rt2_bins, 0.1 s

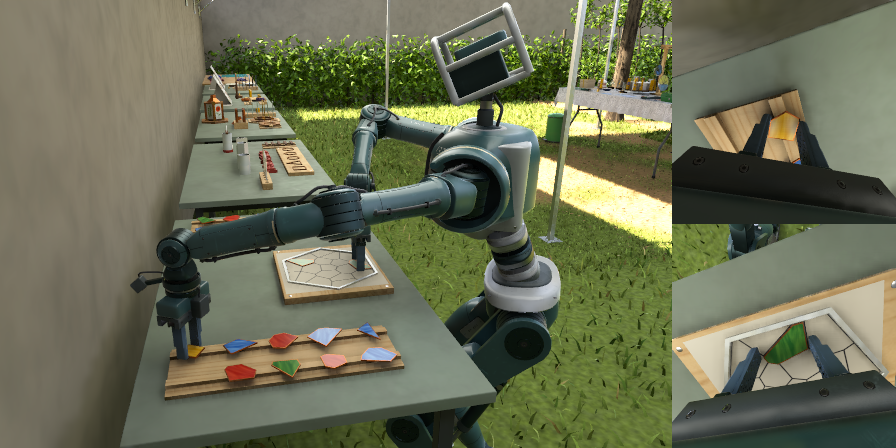R 324 47 831, 0 -1 -100, -43 90 0, 67. L 529 540 828, 1 0 -100, 0 -100 0, 37. Base. Camera -25 1299 1400, 29 -89 -34, -95 -31 -1

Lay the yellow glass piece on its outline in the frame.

0 130 124 132 128 128 124 87 126 122 132 128 128 119 193 128 128 128
